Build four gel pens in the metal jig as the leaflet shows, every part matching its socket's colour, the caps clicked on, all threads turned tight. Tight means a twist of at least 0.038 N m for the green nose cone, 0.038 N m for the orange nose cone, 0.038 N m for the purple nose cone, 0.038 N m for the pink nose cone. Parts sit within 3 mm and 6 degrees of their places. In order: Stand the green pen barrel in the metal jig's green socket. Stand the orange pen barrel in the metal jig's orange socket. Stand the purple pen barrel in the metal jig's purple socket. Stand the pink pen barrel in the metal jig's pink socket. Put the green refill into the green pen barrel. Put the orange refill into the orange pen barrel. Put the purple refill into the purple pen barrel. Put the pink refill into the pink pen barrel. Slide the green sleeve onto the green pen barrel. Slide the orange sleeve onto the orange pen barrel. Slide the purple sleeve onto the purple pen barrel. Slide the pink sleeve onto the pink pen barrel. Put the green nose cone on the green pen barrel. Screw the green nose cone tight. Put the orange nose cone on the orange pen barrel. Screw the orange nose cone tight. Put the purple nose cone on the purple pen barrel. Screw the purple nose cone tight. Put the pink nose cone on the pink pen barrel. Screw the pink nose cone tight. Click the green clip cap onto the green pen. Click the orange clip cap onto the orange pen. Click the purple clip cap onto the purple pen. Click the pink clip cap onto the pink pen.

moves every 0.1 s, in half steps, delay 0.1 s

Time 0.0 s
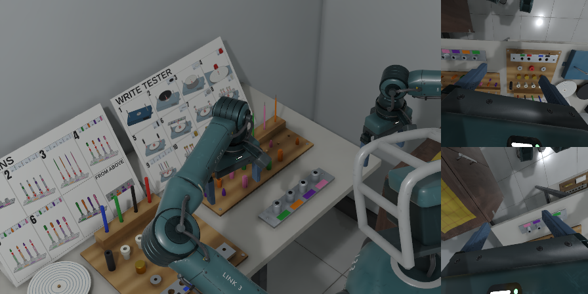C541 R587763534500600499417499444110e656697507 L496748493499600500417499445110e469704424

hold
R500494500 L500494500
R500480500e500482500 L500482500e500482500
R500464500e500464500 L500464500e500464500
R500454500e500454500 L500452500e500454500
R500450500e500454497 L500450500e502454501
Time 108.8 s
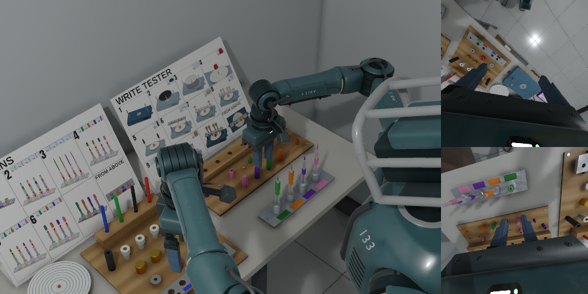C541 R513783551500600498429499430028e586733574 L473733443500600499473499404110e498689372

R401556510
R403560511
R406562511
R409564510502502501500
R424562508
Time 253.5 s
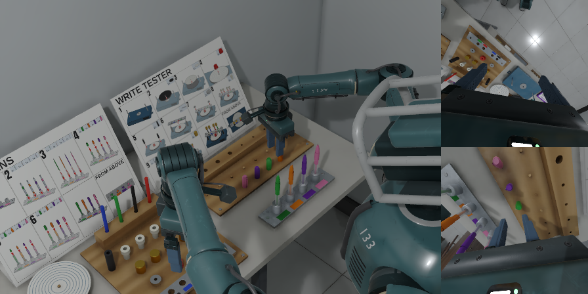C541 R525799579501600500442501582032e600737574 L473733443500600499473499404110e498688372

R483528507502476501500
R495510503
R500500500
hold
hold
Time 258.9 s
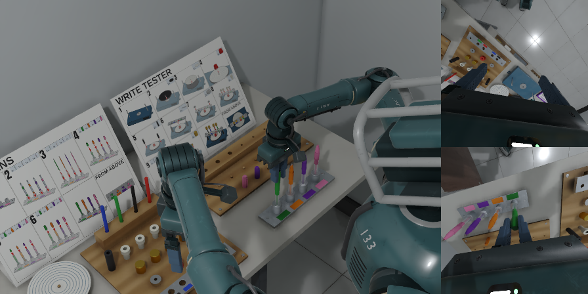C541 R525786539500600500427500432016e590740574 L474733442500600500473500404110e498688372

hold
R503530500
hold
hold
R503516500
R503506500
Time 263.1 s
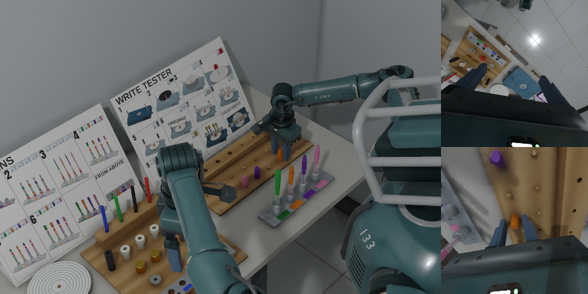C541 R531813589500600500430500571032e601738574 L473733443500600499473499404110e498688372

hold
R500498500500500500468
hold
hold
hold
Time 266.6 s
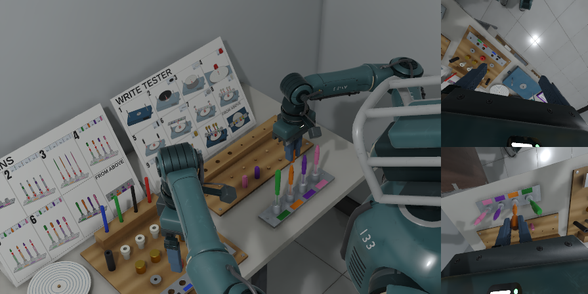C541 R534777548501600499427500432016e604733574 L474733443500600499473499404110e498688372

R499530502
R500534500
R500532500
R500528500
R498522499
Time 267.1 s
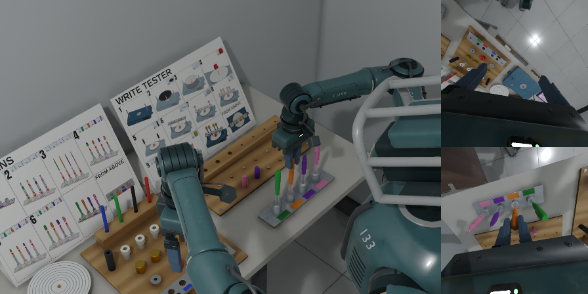C541 R534785549501600499427500432016e605733574 L474733443500600499473499404110e498688372

R500518500
R500520500
R500526500
R500530500
hold
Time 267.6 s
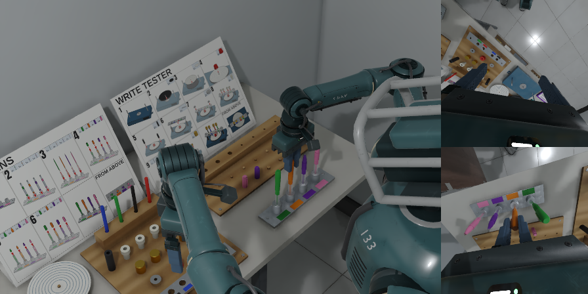C541 R534787549500600500427500432016e605733574 L474733442500600500473500404110e498688372

R503528500
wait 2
R503516500
R503504500
hold
R501504498500500500516
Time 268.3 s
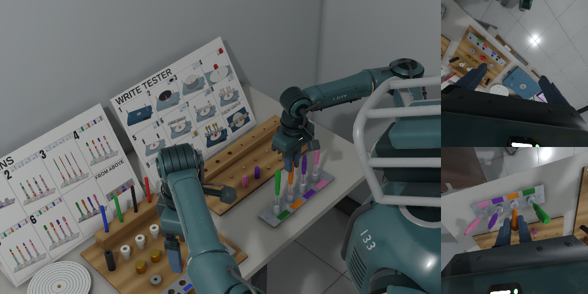C541 R534786549500600499427500432016e605733574 L474733443500600500473499404110e498689372

hold
hold
R500502500
hold
hold
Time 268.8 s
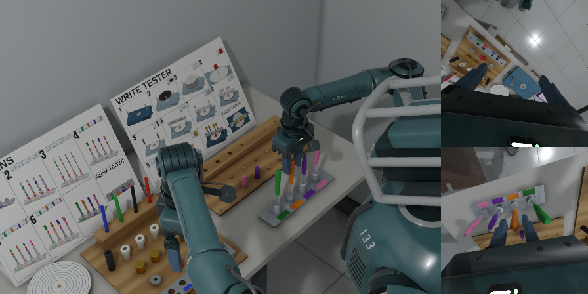C541 R534787549500600499427500432032e605733574 L473733443500600499473499404110e498688372

hold
hold
hold
R500474500
R497452503500504500500
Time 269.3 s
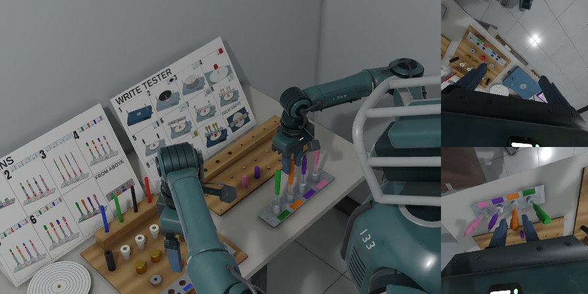C541 R534786549500600499427500432032e605733574 L474733443500600499473499404110e498688372

R485458514500526500500
R475478526500552500500
R468502533500564500500
R467522535500566500500
R467532535500564500500
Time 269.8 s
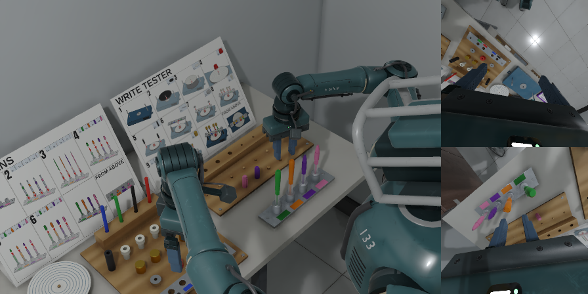C541 R529780554500600499407500464032e601735574 L473733443500600499473499404110e498688372

R467536535500564500500
R468538531500564500500
R469538529502564501500
R471540530502564501500
R471542530500564500500
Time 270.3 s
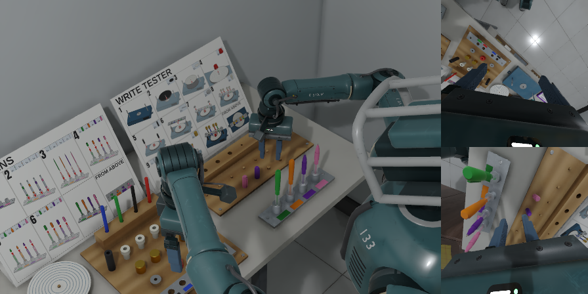C541 R520790563500600500403501524032e594740574 L473733443500600499473499404110e498688372

R474544527500564500500
R475544526502562501500
R476544524502546501500
R480540520500528500500
R488524511500514500500
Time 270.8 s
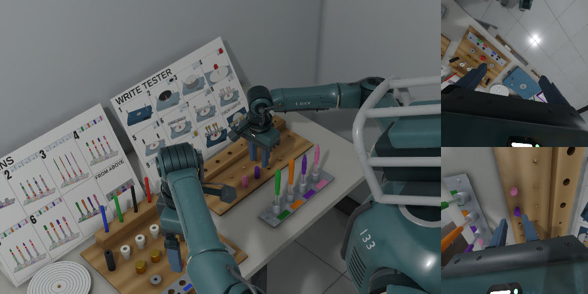C541 R513802571501600500428501569032e588746573 L474733443500600499473499404110e498688372

hold
R500500500
hold
hold
R500520500
R501540498
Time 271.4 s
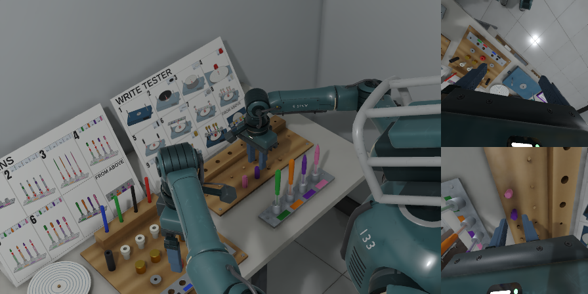C541 R512804571501600500430501572032e587748572 L473733443500600499473499404110e498688372

R501546498
R501538498
R500522500
R500508500
hold
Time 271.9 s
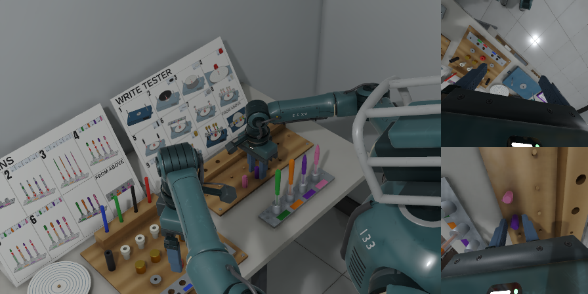C541 R513814571501600500430501572032e587750572 L473733443500600499473499404110e498688372

R500500500500500500468
hold
hold
hold
hold
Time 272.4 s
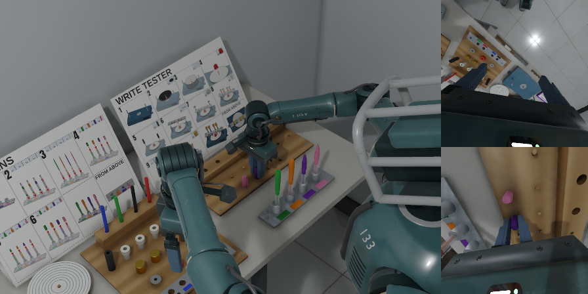C541 R513814571501600500430501572016e587751572 L474733443500600499473499404110e498688372

hold
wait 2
R500482500
R501464498500496500500
R505446497500472500500
R511438496500448500500
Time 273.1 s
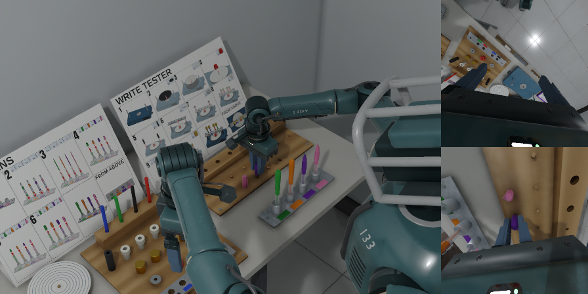C541 R513809571500600500427500569016e587749572 L473733443500600499473499404110e498688372

R519436493500436500500
R528438490500434500500
R536442486500436500500
R539444483500436500500
R543448481500434497500
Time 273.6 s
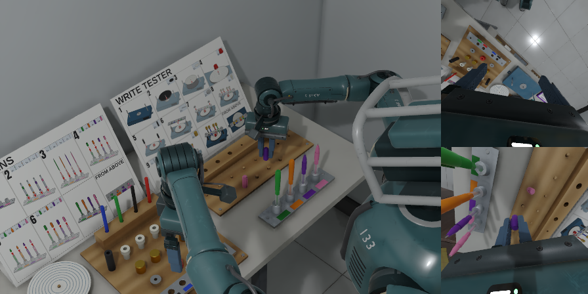C541 R520792568500600500401500517016e593742574 L473733443500600499473499404110e498688372

R546452481500434497500
R548458481500434500500
R552460479500434500500
R555464476498434499500
R555470476498438499500
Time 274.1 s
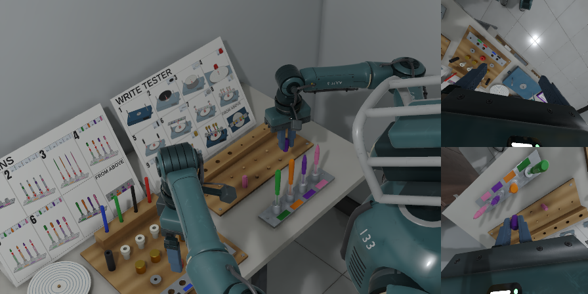C541 R533779563500600500410500456016e605732574 L474733443500600499473499404110e498688372

R555484476498456499500
R550494480498474499500
R532500488
hold
R500500500500500500500
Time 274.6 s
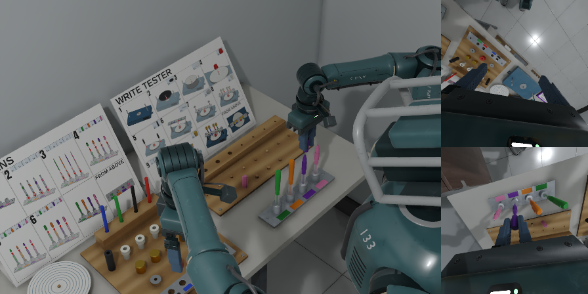C541 R544776558500600499427500432016e618722570 L474733443500600499473499404110e498688372

hold
hold
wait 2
R499504502
R499508502
R499520502
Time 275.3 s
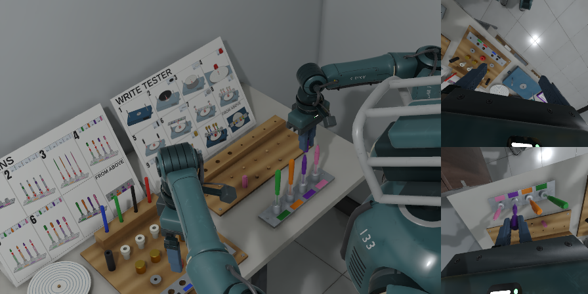C541 R544776558500600499427500432016e618722570 L474733443500600499473499404110e498688372

R499530502
R500534500
R500532500
R500528500
R500522500
